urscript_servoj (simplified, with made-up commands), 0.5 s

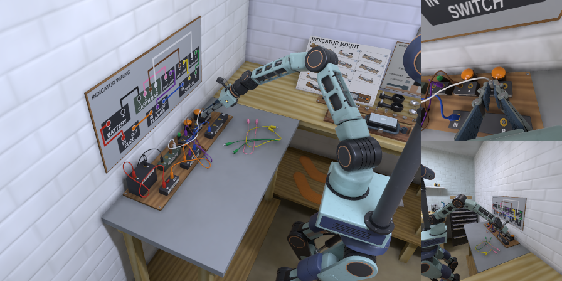R joints 54 54 32 82 26 21 -75, 708 -280 69, 69 16 -71, 21 -98 -1, 11. Torso joints 340. Base. Camera 147 967 1009, 31 -71 -63, -92 -40 0
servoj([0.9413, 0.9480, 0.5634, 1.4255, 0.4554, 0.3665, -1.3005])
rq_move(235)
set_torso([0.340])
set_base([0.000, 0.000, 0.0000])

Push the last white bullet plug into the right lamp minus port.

servoj([0.9532, 0.9493, 0.5775, 1.4336, 0.4591, 0.3596, -1.3106])
rq_move(208)
set_base([0.000, 0.000, 0.0004])
